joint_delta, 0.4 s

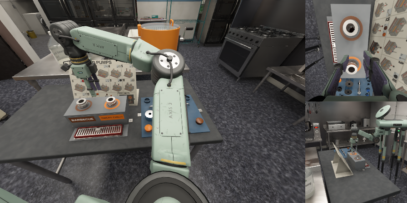R joints -8 115 -82 82 -67 100 -19, 555 432 1006, 1 0 -100, 92 39 1, 40. Torso joints 601. Base. Camera 235 25 1335, 69 22 -69, 30 -95 0

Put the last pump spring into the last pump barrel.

R656488538555499514409500 B500500500
